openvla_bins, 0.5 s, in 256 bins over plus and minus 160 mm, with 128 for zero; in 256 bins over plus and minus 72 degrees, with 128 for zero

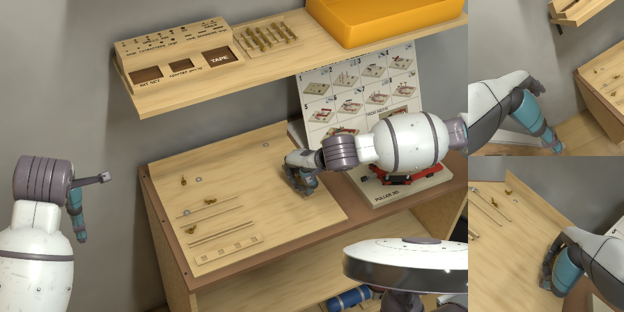R 186 88 1527, 2 70 72, -55 -59 59, 3, tips 24 40 133, 27 73 135, 9 54 85. L -340 113 1119, 2 69 72, 40 65 -64, 119, tips 22 14 152, 30 -130 154, 6 -130 154. Base. Camera 1195, -2 -69 -72

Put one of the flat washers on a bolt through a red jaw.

128 127 127 128 128 128 2 128 128 128 128 128 128 128 128 128 128 128 128 128 128 128 255 128 128 128 128 128 128 128 128 128 128 128 128
